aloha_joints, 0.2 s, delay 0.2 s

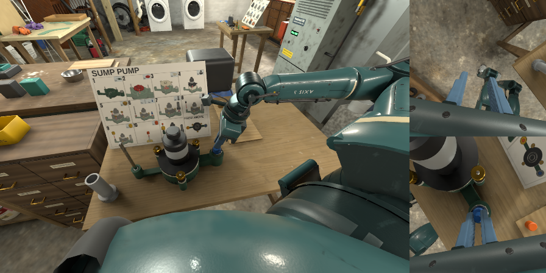R joints 97 78 -103 133 -95 67 3, 357 -247 107, 18 23 -96, 80 -60 0, 12. L joints 126 83 -102 115 -75 110 -129, 339 391 265, 0 0 -100, 29 -96 0, 36. Torso joints 358. Base. Head -31 47. Camera 98 -41 486, 59 -35 -73, -51 -86 0
[2.207, 1.447, -1.772, 2.010, -1.304, 1.927, -2.246, 0.33, 1.685, 1.364, -1.802, 2.327, -1.653, 1.172, 0.046, 0.11, 0.358, 0.000, 0.000, 0.000, -0.540, 0.817]

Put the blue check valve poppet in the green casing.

[2.207, 1.447, -1.772, 2.011, -1.304, 1.927, -2.246, 0.33, 1.628, 1.354, -1.830, 2.316, -1.721, 1.117, 0.055, 0.00, 0.358, 0.000, 0.000, 0.000, -0.539, 0.817]
